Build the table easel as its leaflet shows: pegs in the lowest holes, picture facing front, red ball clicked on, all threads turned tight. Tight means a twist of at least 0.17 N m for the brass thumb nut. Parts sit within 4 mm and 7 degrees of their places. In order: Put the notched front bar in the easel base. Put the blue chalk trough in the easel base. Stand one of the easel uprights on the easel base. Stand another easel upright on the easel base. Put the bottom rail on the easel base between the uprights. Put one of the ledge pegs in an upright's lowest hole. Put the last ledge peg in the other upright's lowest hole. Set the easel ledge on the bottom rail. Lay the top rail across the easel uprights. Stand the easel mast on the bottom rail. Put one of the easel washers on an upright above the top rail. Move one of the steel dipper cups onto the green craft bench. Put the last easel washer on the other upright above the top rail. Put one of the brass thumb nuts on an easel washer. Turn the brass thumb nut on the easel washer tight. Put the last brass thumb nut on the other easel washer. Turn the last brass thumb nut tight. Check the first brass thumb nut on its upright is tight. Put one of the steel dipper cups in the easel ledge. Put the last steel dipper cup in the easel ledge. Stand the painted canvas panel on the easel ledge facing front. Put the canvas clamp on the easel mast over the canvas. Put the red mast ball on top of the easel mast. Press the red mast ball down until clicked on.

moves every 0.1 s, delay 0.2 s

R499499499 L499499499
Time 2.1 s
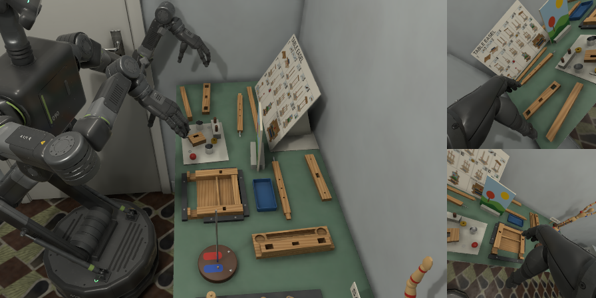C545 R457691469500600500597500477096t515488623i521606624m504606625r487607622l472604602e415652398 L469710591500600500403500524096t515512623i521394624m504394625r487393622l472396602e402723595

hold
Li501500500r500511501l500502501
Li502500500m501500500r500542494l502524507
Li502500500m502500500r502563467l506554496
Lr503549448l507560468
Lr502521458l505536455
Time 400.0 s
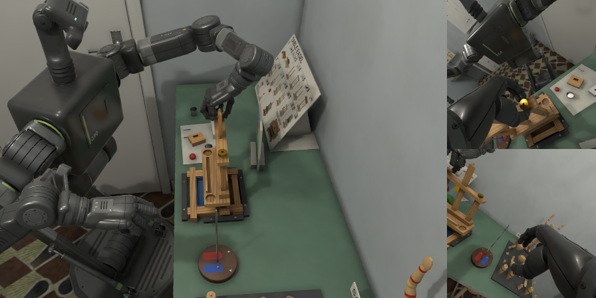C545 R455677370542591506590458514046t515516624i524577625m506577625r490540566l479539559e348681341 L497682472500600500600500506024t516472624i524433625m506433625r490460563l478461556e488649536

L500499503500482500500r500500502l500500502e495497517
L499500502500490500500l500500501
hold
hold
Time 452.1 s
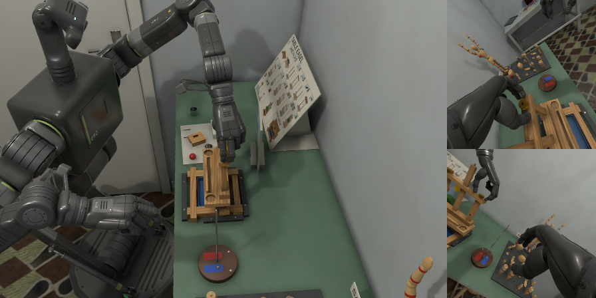C545 R455677370542591506590458514046t515516624i524577625m506577625r490540566l479539559e348681341 L500682433500600500473500596038t515480624i524427625m506426625r490459566l479461560e479625533

Lt500496500i500504500m500506499
Lt500497500i500499500m500500499
Lt500498499i499502500m500503499
Lt501492498i499505499m500506498r500500497l500500498
Lt501490496i499507498m500508497
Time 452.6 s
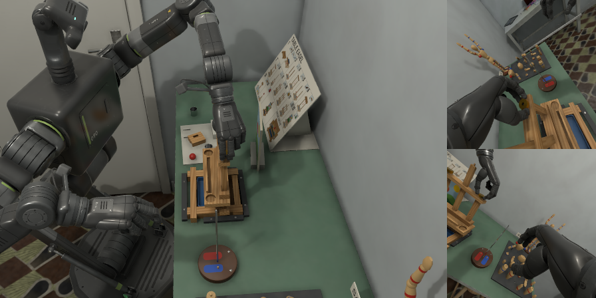C545 R455677370542591506590458514046t515516624i524577625m506577625r490540566l479539559e348681341 L500682433500600500473500596020t515470624i524435625m506436625r490459566l479461560e479625533

Lt501490497r500500497l501500497
Lt501489497i499507498m500507498r500500497
Lr500500497l501500498
Lr500500497l500500498
Lm500507497r500500497l500500498
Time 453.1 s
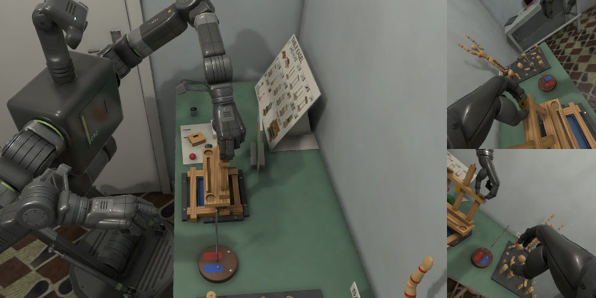C545 R455677370542591506590458514046t515516624i524577625m506577625r490540566l479539559e348681341 L500682433500600500473500596017t515469624i524436625m506437625r490460562l479461556e479625533

Lt501485495i499509497m500509496l500500498
Lt503474490i498514496m499514494r500499498l500499498
L500499501500501500500t504467485i497517494m499517492l500499498
L500499501500507500500i497517494m499517492r499499498
L500499502500512500500t504467485i497518493m499517492r499499498l500499499e507511500
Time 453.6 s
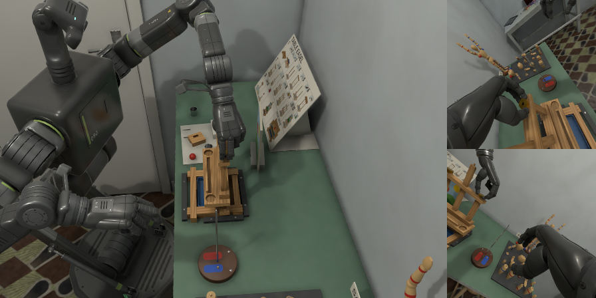C545 R455677370542591506590458514046t515516624i524577625m506577625r490540566l479539559e348681341 L500682433500600500473500596015t515468624i524437625m506438625r491459558l479460553e479625533

L501499502500516500500l500499499
L501499502500516500500r500499499l500499499
L500499501500510500500
L500499501500504500500
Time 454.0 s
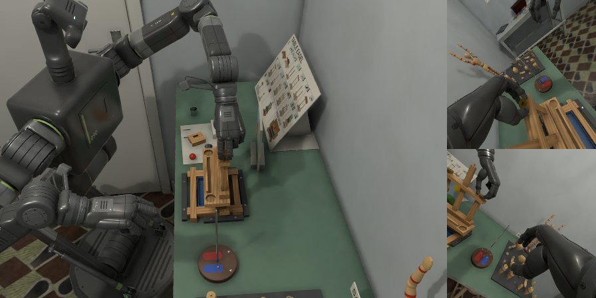C545 R455677370542591506590458514046t515516624i524577625m506577625r490540566l479539559e348680341 L500682433500600500489500599014t517467623i524437625m504439625r490458556l478459552e481628533

Lt500472487i497517494m501515493r500499499
Lt498479492i497513496m501511496
hold
Lt499473488i497516494m501514493
Lt499470487i497518493m501515492
Lt499469486m500516492
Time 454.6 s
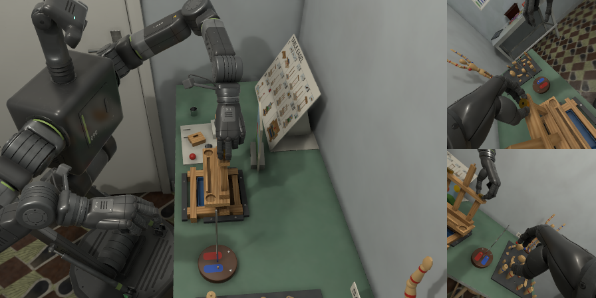C545 R455677370542591506590458514046t515516624i524577625m506577625r490540566l479539559e348680341 L500682433500600500495500600014t518467624i524437625m505439626r490457556l478458551e483631533

Li497518493
hold
L499499501500501500500
L500499501500508500500
L500499502500514500500
L500499502500512500500t497470486
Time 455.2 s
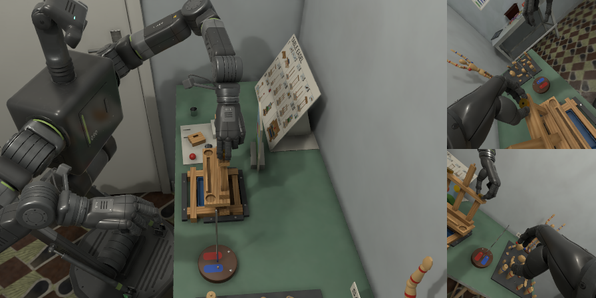C545 R455677370542591506590458514046t515516624i524577625m506577625r490540566l479539559e348680341 L500682433500600500496500600014t518467624i524437625m505439625r490457556l478458551e483631533

L500499502500506500500
hold
Lt495471486m500514493
hold
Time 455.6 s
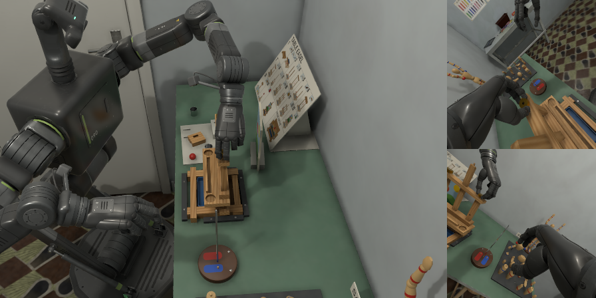C545 R455677370542591506590458514046t515516624i524577625m506577625r490540566l479539559e348680341 L501682433500600500509500600013t519467624i524437625m505440625r490457556l478458551e485635532

hold
Lt494471486
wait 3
L500499501500508500500t493471486m501515493
L500499501500513500500
L500499501500512500500
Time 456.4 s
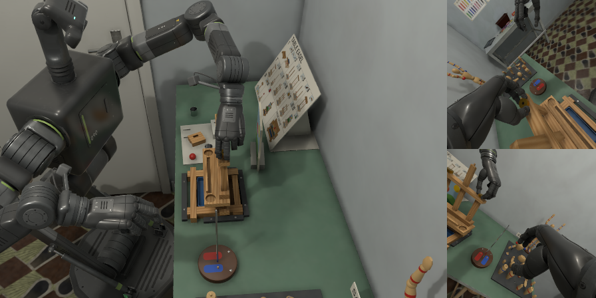C545 R455677370542591506590458514046t515516624i524577625m506577625r490540566l479539559e348680341 L501682433500600500509500600013t519466623i524437625m504440625r490457556l478458551e485635532

Le500500497
Lt491471487
hold
hold
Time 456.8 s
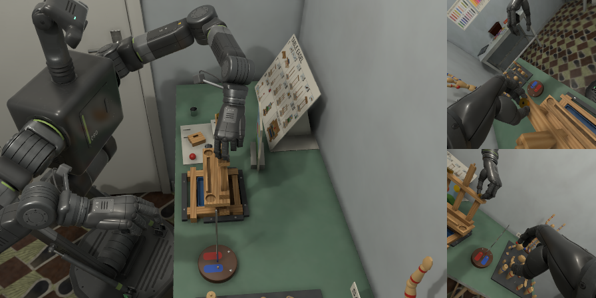C545 R455678370542591506590458514046t515516624i524577625m506577625r490540566l479539559e348680341 L501682433500600500521500598013t519466623i524437625m504441625r490457556l478458551e486638530

Lt490472487m501513494
hold
L499499502
Lt490473487i497518493m501512494
hold
L499499502
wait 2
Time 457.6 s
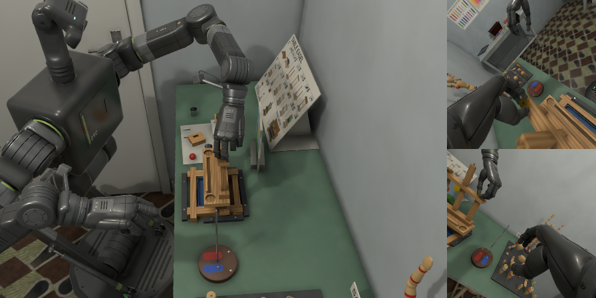C545 R455677370542591506590458514046t515516624i524577625m506577625r490540566l479539559e348680341 L501682433500600500520500598014t517467624i525437625m505440625r490457556l478458551e486637530

hold
hold
Lt490472487
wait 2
Lt494477491i497515495m500510496
Lt496491497i499506498m501504498
Lt500501500i500499500m500499500
Li500499500m500499500
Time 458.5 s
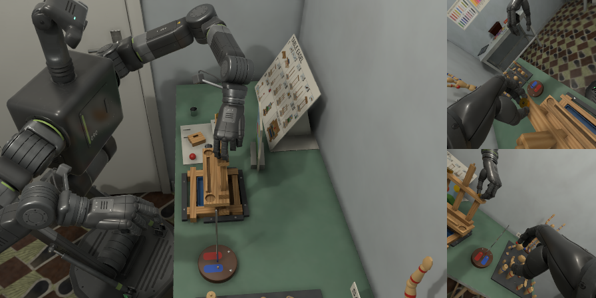C545 R455677370542591506590458514046t515516624i524577625m506577625r490540566l479539559e348680341 L500682433500600500520500598014t517467624i525437625m505440625r490457556l478458551e486637530

Lt499502500i500499500m500498500
Lt499502500i500499500m500498500
Lt499505500i499497500m500494500r500501501l500500501
Lt499509500i499492499m501488499r500502504l501502503
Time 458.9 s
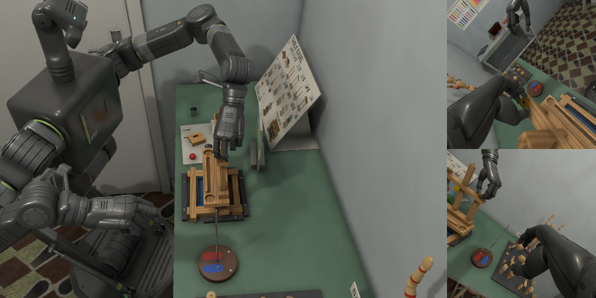C545 R455677370542591506590458514046t515516624i524577625m506577625r490540566l479539559e348680341 L500682434500600500521500598019t517469624i525433626m505438625r490457556l478458551e486638530

Lt499507500i499492499m501489499l500501503
Li499497500m501495500r500501506l501502505
Lt499502500i499502500r500501505l500501503
Lm500502500r500500504l500500503
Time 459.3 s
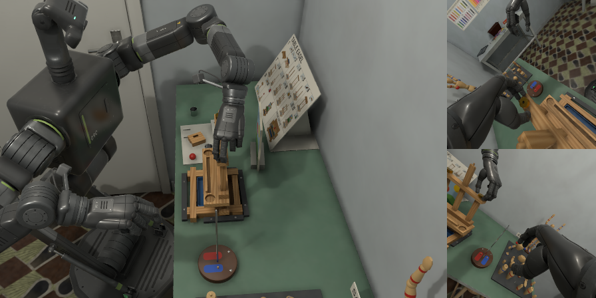C545 R455677370542591506590458514046t515516624i524577625m506577625r490540566l479539559e348680341 L500682434500600500521500598036t516477624i524425625m506426625r490459559l478460554e486638530

L500498501m500501500r500500502l500500502
L500487501r500500502l501501502
L499472502t500502500i500499500m500499500l501500501
L495459507499504500500l500500501
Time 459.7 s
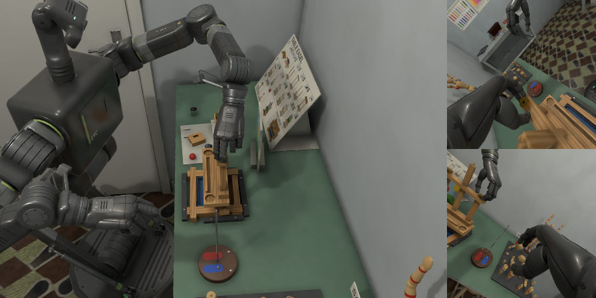C545 R455677370542591506590458514046t515516624i524577625m506577625r490540566l479539559e348680341 L500682434500600500521500598036t515479624i523428625m506427625r490460564l478461558e486638530

L491452512498509499500t500503500i500497500m500497500r500500501l500500501e493485503
L487450519497514499500e493486507
L484450524497517498500e493487509
L481459530496519497500e495494516
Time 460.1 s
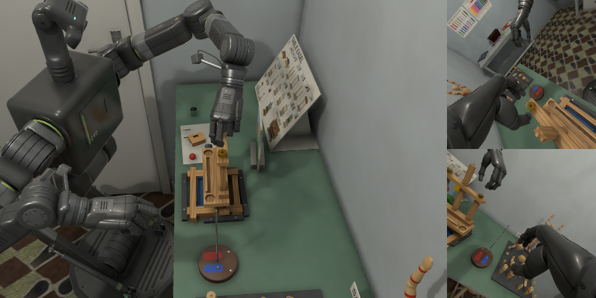C545 R455678370542591506590458514046t515516624i524577625m506577625r490540566l479539559e348680341 L498666436501600499529501596040t515481624i523426625m506425625r490460566l479461559e484634531

L480470536495519496500e495499525
L479484542494519495500e495506535
L478495547493519494500e495513542
L478505550492519494500e493518547
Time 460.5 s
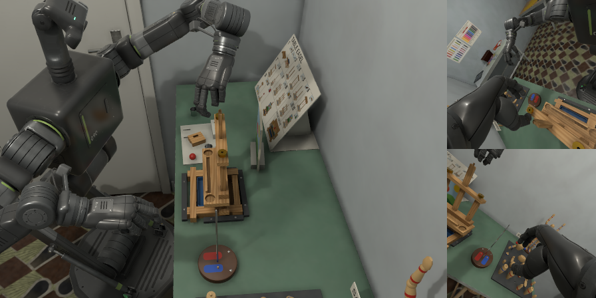C545 R455677370542591506590458514046t515516624i524577625m506577625r490540566l479539559e348680341 L491652448505600492552505585042t515482624i523425625m506424625r490460566l479461560e482631537

L479512551492518494500
L481521550492517494500
L485530548493515494500
L491540541494512495500
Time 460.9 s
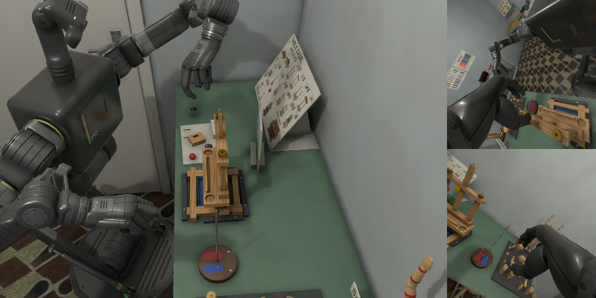C545 R455677370542591506590458514046t515516624i524577625m506577625r490540566l479539559e348680341 L483654466510597479572507569042t515482624i523425625m506424625r490460566l479461560e479637555

L496547535495509495500e483532537
L501551527497507496500e483527531
L504554523498505497500e483526528
L505556521498504497500e483526523
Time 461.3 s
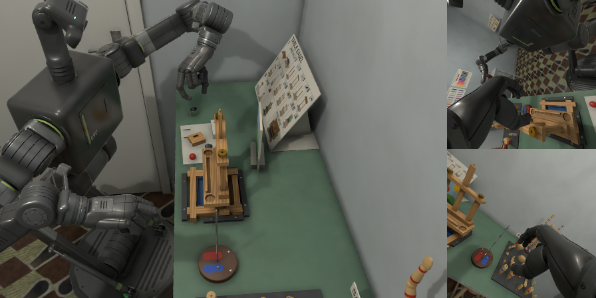C545 R455677370542591506590458514046t515516624i524577625m506577625r490540566l479539559e348681341 L480669481514594469582506557042t515482624i523425625m506424625r490460566l479461560e473650572

L505555521497503497500e482524521
L505554520497503497500e482522519
L505554520497503497500e482519517
L505554520498504497500e484517514
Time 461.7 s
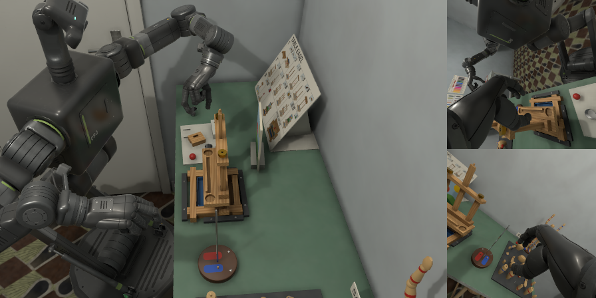C545 R455677370542591506590458514046t515516624i524577625m506577625r490540566l479539559e348681341 L481691489516592465585505552042t515482624i523425625m506424625r490460566l479461560e466660582

L506554520498504496500e485515512
L506554520497503496500e484513512
L505554520497503497500
L505553519497503497500
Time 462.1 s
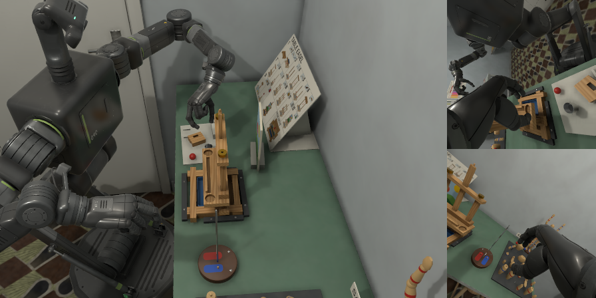C545 R455677370542591506590458514046t515516624i524577625m506577625r490540566l479539559e348681341 L483712497519590461588502547042t515482624i523425625m506424625r490460566l479461560e459667588

L505551517498503497500
L504543512499502498500
L502535506
L500521502
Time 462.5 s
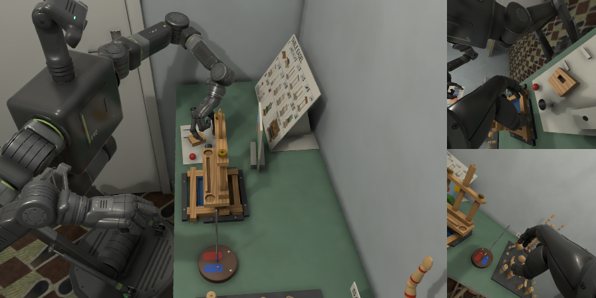C545 R455677371542591506590458514046t515516624i524577625m506577625r490540566l479539559e348680341 L485733504521588457590501544042t515482624i523425625m506424625r490460566l479461560e455672591

L500508500500500499500
hold
hold
L501499500
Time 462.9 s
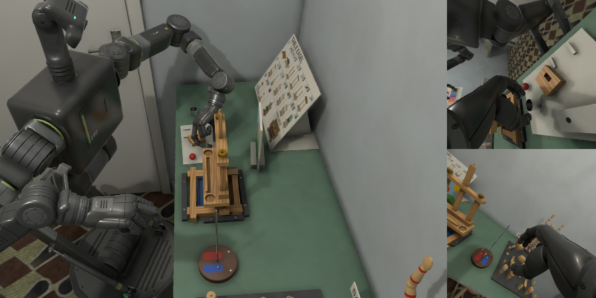C545 R455677370542591506590458514046t515516624i524577625m506577625r490540566l479539559e348680341 L485740504521588456590500543042t515482624i523425625m506424625r490460566l479461560e455674591

hold
hold
L502499499
L502499498
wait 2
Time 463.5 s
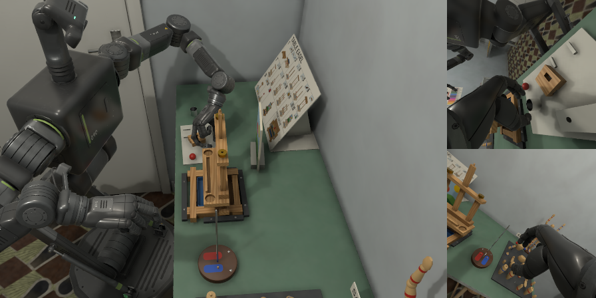C545 R455677370542591506590458514046t515516624i524577625m506577625r490540566l479539559e348680341 L485740504521587456590500543042t515482624i523425625m506424625r490460566l479461560e455674591

hold
L501504498
L501509497500501500500
L501513497
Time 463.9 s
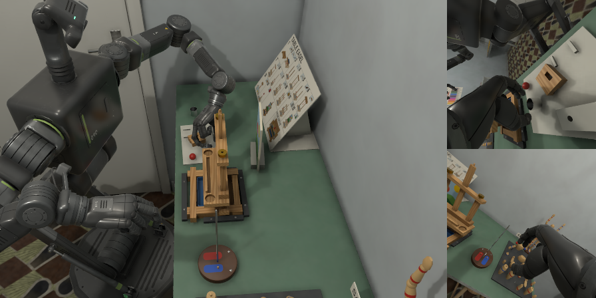C545 R455677370542591506590458514046t515516624i524577625m506577625r490540566l479539559e348680341 L486740504521587456590500544042t515482624i523425625m506424625r490460566l479461560e456675591

L501513498
L501512500
L500509500
L500505500
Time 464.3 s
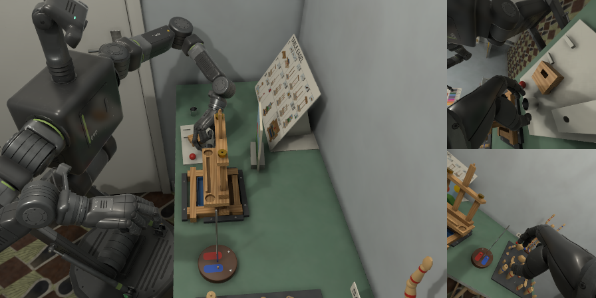C545 R455677370542591506590458514046t515516624i524577625m506577625r490540566l479539559e348680341 L486745503521587456590500543042t515482624i523425625m506424625r490460566l479461560e457676589

L500502500
hold
Lt500498500i500502500m500502500
Lt500495500i500504500m500504500
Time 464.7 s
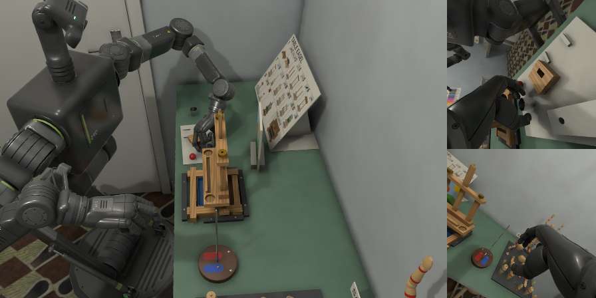C545 R455677370542591506590458514046t515516624i524577625m506577625r490540566l479539559e348680341 L486747503521587456590500543042t515482624i523425625m506424625r490460566l479461560e458677589

Li500504500m500504500
Li500504500m500504500
Lt500497500i500504500m500504500
Li500504500m500504500
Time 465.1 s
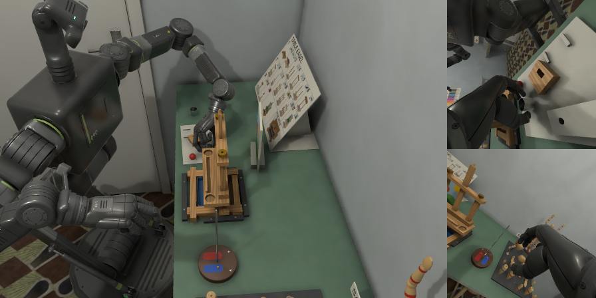C545 R455677370542591506590458514046t515516624i524577625m506577625r490540566l479539559e348680341 L486747503521588456590500543034t515477624i523429625m506428625r490460566l479461560e458677589

Lt500497500i500504500m500504500
Li500504500m500504500
Lt500502500i500499500m500504500
Lm500504500
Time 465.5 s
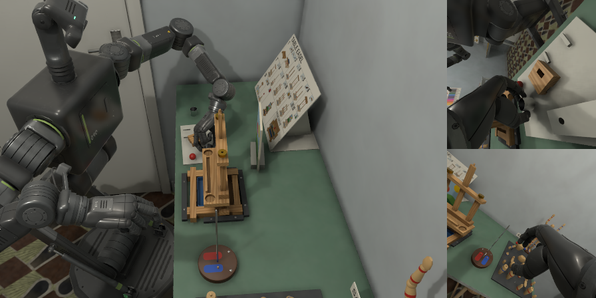C545 R455677370542591506590458514046t515516624i524577625m506577625r490540566l479539559e348680341 L486747503521588456590500543027t515475624i524433625m506433625r490460566l479461560e458677589

Lm500504500
Lm500505500
Lm500502500
Lt500495500i500502500m500501499r500500499
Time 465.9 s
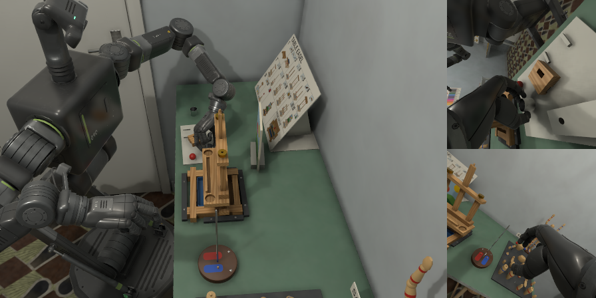C545 R455677370542591506590458514046t515516624i524577625m506577625r490540566l479539559e348680341 L486747503521588456590500543028t515478624i524432625m506438625r490460566l479461560e458677589

Lt500491499i500504500m500502499r500500497l501500497
Lm500502499
L500499500t500493499i500503499m500505498r500500497
L500495500t500491499i499504499m500507498r500500497l501500497
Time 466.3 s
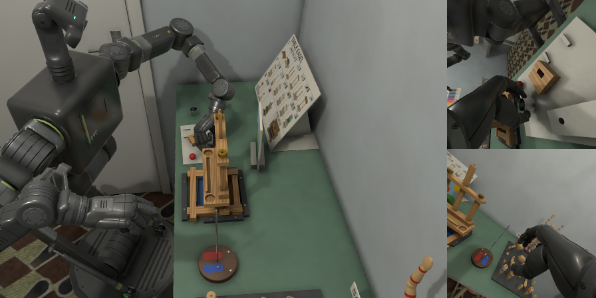C545 R455677370542591506590458514046t515516624i524577625m506577625r490540566l479539559e348680341 L486747503521587456590500543024t515475624i524434625m506438625r490460564l479461558e458677589

L501489500t500490498i499505499r500500497e500494501
L501482500t501489498i499505499m500506498r500500497l500500498e499491502
L500477500t501487497i500507499m500508497r500500497l500500498
L500474500l500499498
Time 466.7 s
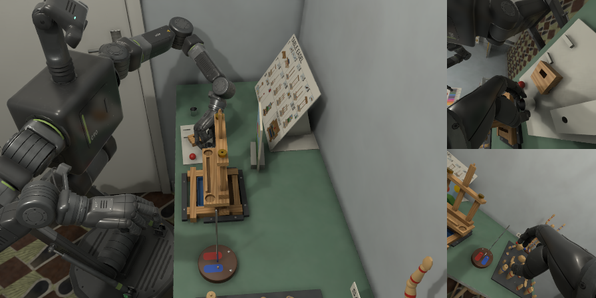C545 R455677370542591506590458514046t515516624i524577625m506577625r490540566l479539559e348681341 L486744503521587456590500543023t515475624i523435625m506439625r490460561l480461555e457676589

L500475500t500486497i499506498r500499498l500499498
L501483500
hold
Lr499499499l500499499
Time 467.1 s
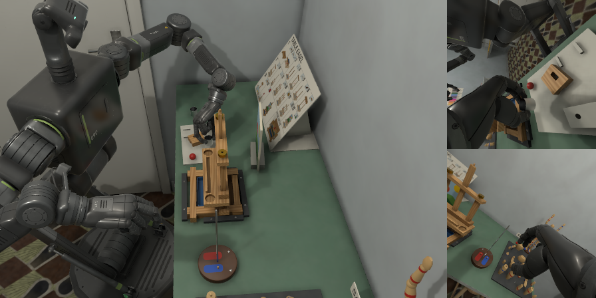C545 R455677370542591506590458514046t515516624i524577625m506577625r490540566l479539559e348681341 L486735503521587456590500543022t516475625i524435625m506440625r491460558l479460552e456673591

hold
L500500500
Lr500499499l500499500
hold
L499500500
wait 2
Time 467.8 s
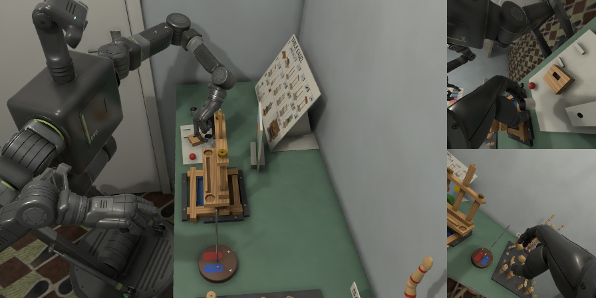C545 R455677370542591506590458514046t515516624i524577625m506577625r490540566l479539559e348681341 L486734503521587456590500543022t516475625i523435625m506440625r490458556l478458551e456673591

hold
L498489491499495500500
L496477481499490499500
L494466471499485498500
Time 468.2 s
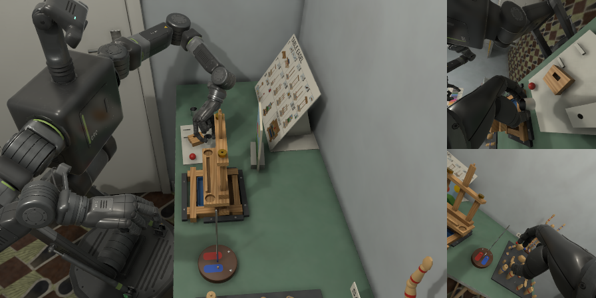C545 R455677370542591506590458514046t515516624i524577625m506577625r490540566l479539559e348681341 L486735503521587456590500543022t516475625i523435625m506440625r490458556l478458551e456673591

L493462466499483498500
L493460461499482498500
L494462459498481498500
L497467456498480498500e523486483
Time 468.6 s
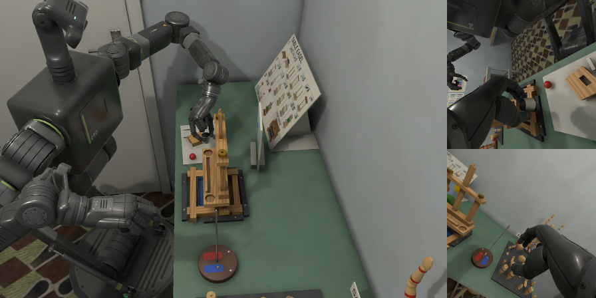C545 R455677371542591506590458514046t515516624i524577625m506577625r490540566l479539559e348681341 L484724493530587460582499558022t516475625i523435625m506440625r490458556l478458551e456671591

L499473453498480497500t500485496r500499499
L501479451499480497500t500483496i499507499m499508497
L502484449499480498500t500482495i499508498m499509496
L505488447498480498500
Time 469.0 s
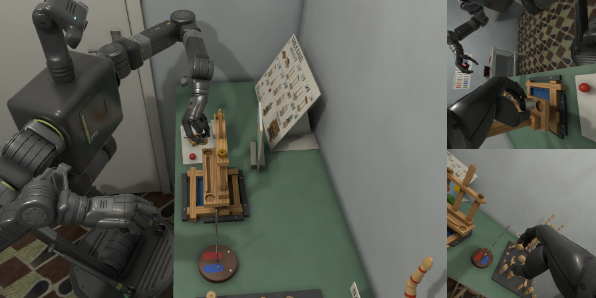C545 R455677371542591506590458514046t515516624i524577625m506577625r490540566l479539559e348681341 L483711477543585468564497577022t516474625i523435625m506440625r490458556l478458551e465666584

L506492446498480497500
L507497448498480496500
L507502450499479496500
L507509455499479497500
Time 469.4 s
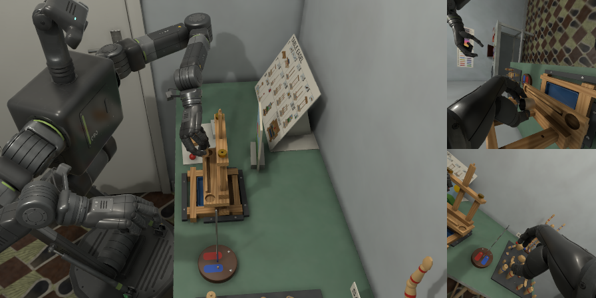C545 R455677370542591506590458514046t515516624i524577625m506577625r490540566l479539559e348681341 L485705457553583480542496591021t515474624i523435625m506440625r490457556l478458551e480661564

L506515459498480496500
L506520462498480496500
L506523465499480496500
L505526474500484497500e502517453
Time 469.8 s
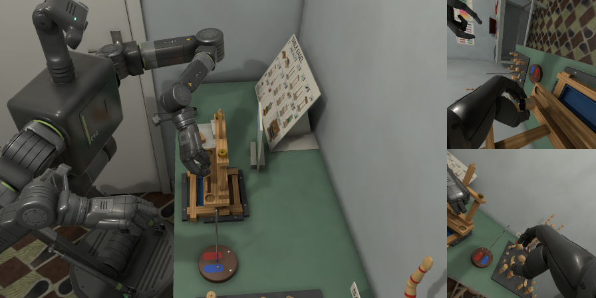C545 R455677370542591506590458514046t515516624i524577625m506577625r490540566l479539559e348681341 L487708438560580494516496599021t515474624i523435625m506440625r490457556l478458551e490664539

L503526484500490497500
L502518494500495498500
hold
hold
